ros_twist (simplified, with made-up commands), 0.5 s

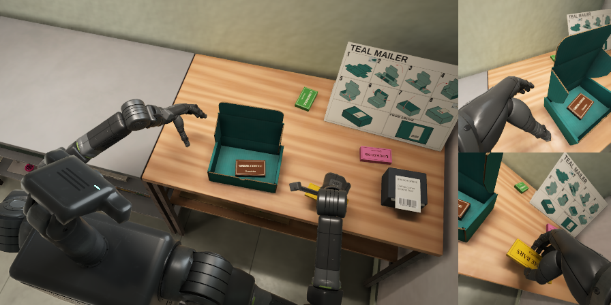R 407 -461 882, 0 -1 -100, 99 -15 1, 40, tips 16 17 124, 21 73 125, 4 73 125, -13 71 122, -28 90 109. L 498 -11 943, -7 -53 -84, -99 14 0, 96, tips 15 12 123, 21 -106 124, 4 -106 125, -13 -107 121, -28 -104 102. Base. Camera -88 -335 1969, 45 16 -88, 28 -96 -4

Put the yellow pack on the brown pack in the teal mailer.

right_twist: {linear: {x: 0.000, y: 0.000, z: 0.010}, angular: {x: 0.01, y: 0.01, z: 0.00}}
right_gripper: {position: 0.026}
right_thumb: {thumb_x: 0.000, thumb_y: 0.000, thumb_z: 0.000}
right_index: {index_x: 0.000, index_y: 0.000, index_z: 0.000}
right_middle: {middle_x: 0.000, middle_y: 0.000, middle_z: 0.000}
right_ring: {ring_x: 0.000, ring_y: 0.000, ring_z: 0.000}
right_little: {little_x: 0.000, little_y: 0.000, little_z: 0.000}
left_twist: {linear: {x: 0.000, y: 0.000, z: 0.000}, angular: {x: 0.00, y: 0.00, z: 0.00}}
left_gripper: {position: 0.096}
left_thumb: {thumb_x: 0.000, thumb_y: 0.000, thumb_z: 0.000}
left_index: {index_x: 0.000, index_y: 0.000, index_z: 0.000}
left_middle: {middle_x: 0.000, middle_y: 0.000, middle_z: 0.000}
left_ring: {ring_x: 0.000, ring_y: 0.000, ring_z: 0.000}
left_little: {little_x: 0.000, little_y: 0.000, little_z: 0.000}
cmd_vel: {linear: {x: 0.000, y: 0.000}, angular: {z: 0.000}}
